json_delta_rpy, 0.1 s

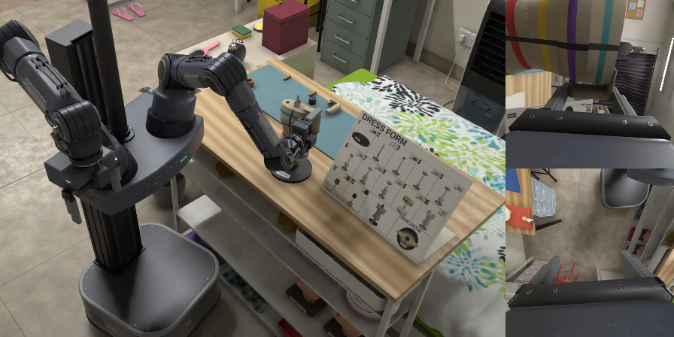R 323 -400 432, 0 0 -100, 0 100 0, 110. L 484 356 246, 1 100 0, 0 0 100, 73. Base. Camera 1054 -927 1320, -39 62 -68, 83 55 3

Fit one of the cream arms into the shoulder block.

{"left": {"grip": 0.80}}
